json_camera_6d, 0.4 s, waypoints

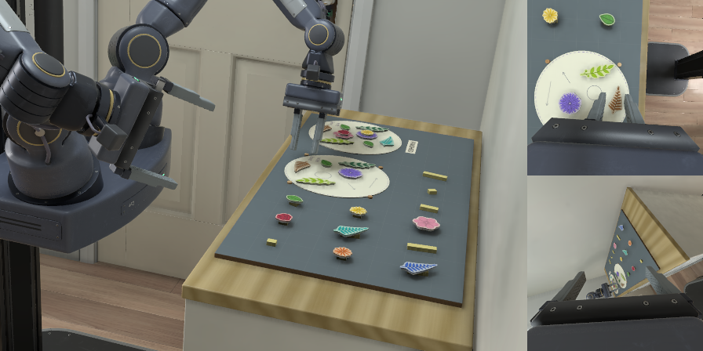R -107 -44 1109, 76 28 58, -44 88 16, 110. L 83 -60 1653, -18 98 6, -95 -19 24, 33. Base. Camera 653, 8 -92 -39
{"right": {"position": [-0.107, -0.044, 1.109], "rotation": [0.469, 0.380, -0.797, -0.443, 0.882, 0.160], "gripper": 0.110}, "left": {"position": [0.083, -0.060, 1.653], "rotation": [-0.251, 0.008, -0.968, -0.951, -0.189, 0.245], "gripper": 0.033}, "base": [0.000, 0.000, 0.000]}

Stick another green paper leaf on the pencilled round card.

{"right": {"position": [-0.107, -0.044, 1.109], "rotation": [0.470, 0.379, -0.797, -0.442, 0.883, 0.159], "gripper": 0.110}, "left": {"position": [0.074, -0.042, 1.590], "rotation": [0.173, 0.072, -0.982, -0.985, -0.012, -0.174], "gripper": 0.033}, "base": [0.000, 0.000, 0.001]}
